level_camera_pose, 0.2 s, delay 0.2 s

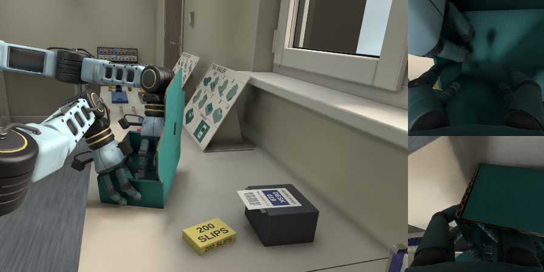R -149 367 654, 46 89 -5, 6 3 100, 11, tips 18 -13 131, 19 14 132, -19 10 129, -19 -12 131. L -105 331 714, -1 97 -25, 2 25 97, 101, tips 19 53 131, 19 -64 129, -19 -38 133, -19 53 131. Base. Camera 397, 2 31 95, 100 -6 0
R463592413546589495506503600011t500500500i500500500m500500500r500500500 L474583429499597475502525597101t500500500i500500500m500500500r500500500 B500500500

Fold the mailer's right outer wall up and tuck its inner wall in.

R463594414545589495505503600007t500501499i500497499m500498499r500518492 L474587429500598481501519598086t500501500i500533503m500485498
